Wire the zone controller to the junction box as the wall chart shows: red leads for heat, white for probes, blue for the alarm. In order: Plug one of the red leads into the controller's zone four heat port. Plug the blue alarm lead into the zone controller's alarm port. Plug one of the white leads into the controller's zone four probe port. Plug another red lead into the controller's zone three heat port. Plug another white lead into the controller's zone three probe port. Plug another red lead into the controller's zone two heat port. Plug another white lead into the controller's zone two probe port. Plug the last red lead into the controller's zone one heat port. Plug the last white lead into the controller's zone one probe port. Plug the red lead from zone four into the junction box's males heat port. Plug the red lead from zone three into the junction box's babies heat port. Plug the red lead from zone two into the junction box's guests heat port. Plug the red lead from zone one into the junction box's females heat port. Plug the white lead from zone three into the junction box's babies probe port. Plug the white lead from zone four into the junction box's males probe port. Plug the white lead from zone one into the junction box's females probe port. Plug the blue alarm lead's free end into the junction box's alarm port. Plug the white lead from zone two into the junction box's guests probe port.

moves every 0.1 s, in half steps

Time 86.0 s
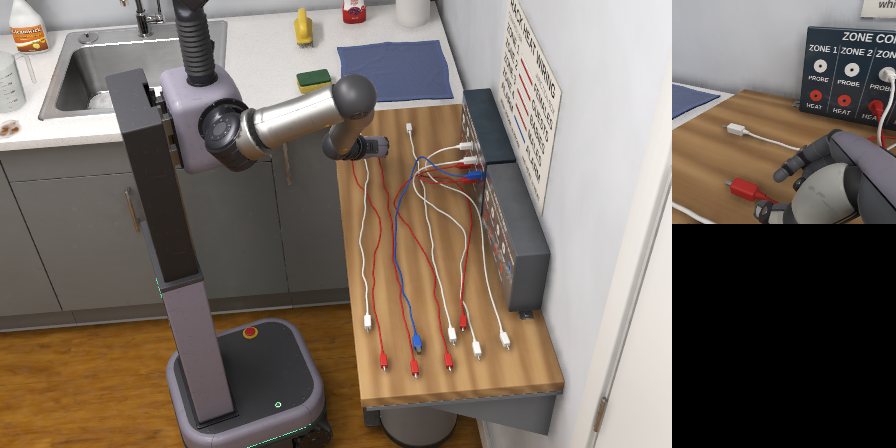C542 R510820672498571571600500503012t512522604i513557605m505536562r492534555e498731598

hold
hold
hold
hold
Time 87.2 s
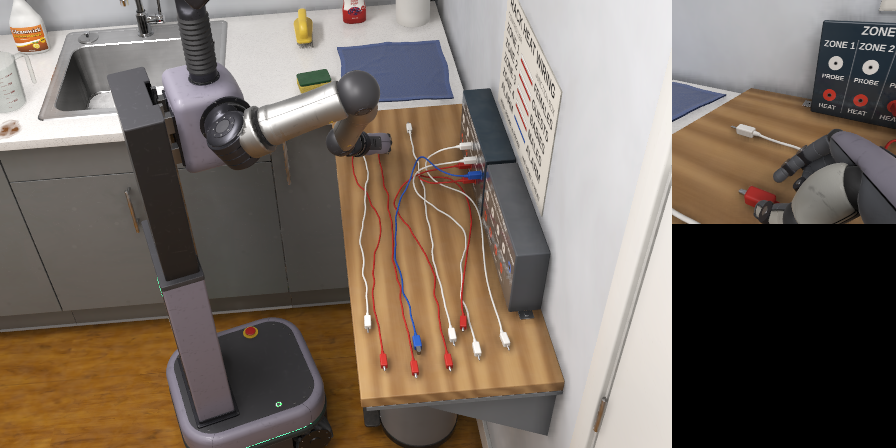C542 R511823678497571571600500504011t512523604i513556605m505536562r492534555e500733604

R501534512i500494500
R499522504t501504500i501494500
R498510500500500500500t501504500i501494500
R498504500t501502499i501496499
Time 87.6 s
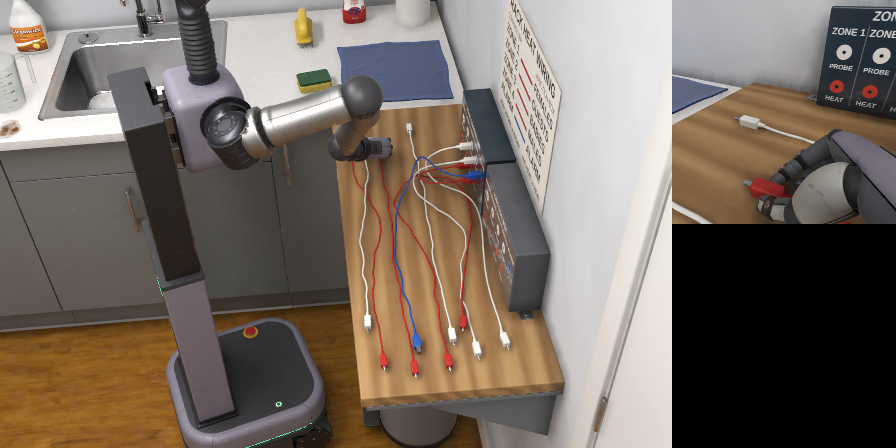C542 R512827680497571571600500504004t513527605i513551606m505536562r492534555e501738606

Rt500508497i501491496m500500498r500500499
Rt501515495i503485494m500500497r500500497
R498496500t501517494i503484493
R499474496500504500500m500500497
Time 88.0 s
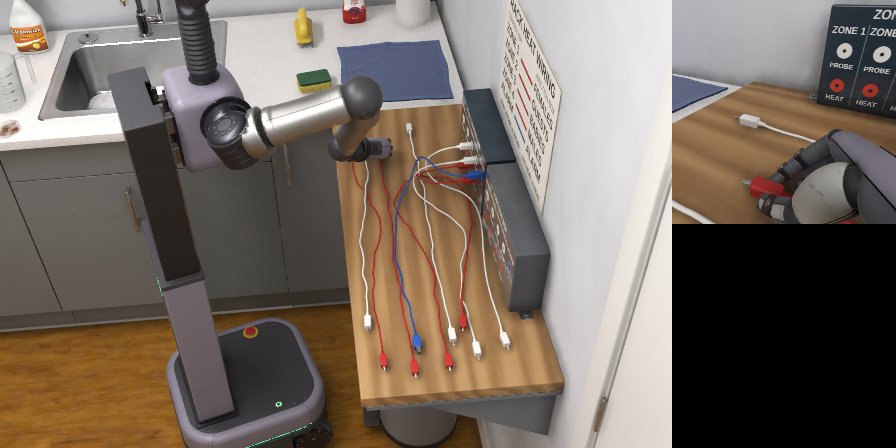C542 R512828680497571571600500504002t513528604i515549605m505536560r492534553e501738606

R502450491500512500500i501484493m500500497r500500498
R509430486500530500500r500500498
R518426482500546500500m500500497r500500498
R528434477500558500500
